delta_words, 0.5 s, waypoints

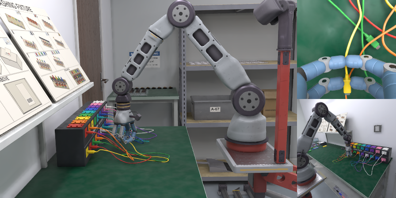R -112 439 1442, 1 100 -2, -57 -1 -82, 0, tips 18 -7 130, 18 5 130, -18 12 129, -18 -12 129. Base. Camera 476, 0 17 99, 100 2 0

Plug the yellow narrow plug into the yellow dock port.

R left 20 up 55 near 5 tipaway 1 ccw 21t500517486i500473477m500474481r500525481
